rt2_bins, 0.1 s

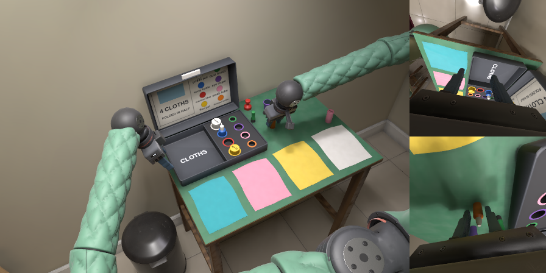R 706 110 34, 34 4 -94, -12 99 0, 33. L 580 553 155, 4 -34 -94, 99 12 0, 59. Camera -104 559 959, 66 -14 -73, -30 -95 -9

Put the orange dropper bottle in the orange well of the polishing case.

0 128 128 128 128 128 128 182 128 128 128 128 128 128 118
